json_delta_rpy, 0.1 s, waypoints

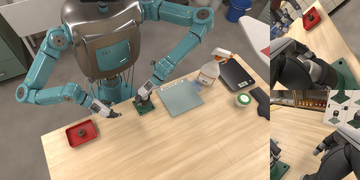R 442 -127 136, -7 66 -75, 99 11 1, 32, tips 15 14 124, 15 79 126, 7 44 74. L 428 35 82, 0 0 -100, -18 98 0, 53, tips 16 -11 124, 21 -79 125, 4 -79 125. Base. Camera 834 -241 963, -46 25 -85, 47 88 1

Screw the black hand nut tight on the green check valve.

{"right": {"position": {"x": 0.0, "y": 0.0, "z": -0.7}, "grip": 0.33, "thumb": {"thumb_x": 0.1, "thumb_y": 0.1, "thumb_z": 0.0}, "index": {"index_x": 0.0, "index_y": 0.1, "index_z": 0.0}, "middle": {"middle_x": 0.0, "middle_y": 0.0, "middle_z": 0.1}}, "left": {"position": {"x": 0.0, "y": 0.3, "z": 0.3}, "rotation": {"roll": 0.0, "pitch": 0.0, "yaw": -7.6}, "grip": 0.38, "thumb": {"thumb_x": 1.9, "thumb_y": -35.9, "thumb_z": -7.7}, "index": {"index_x": -0.9, "index_y": 21.6, "index_z": -4.5}, "middle": {"middle_x": 0.0, "middle_y": 11.5, "middle_z": -2.5}}, "base": {"forward": -0.1, "left": 0.5, "turn_left": 0.0}}
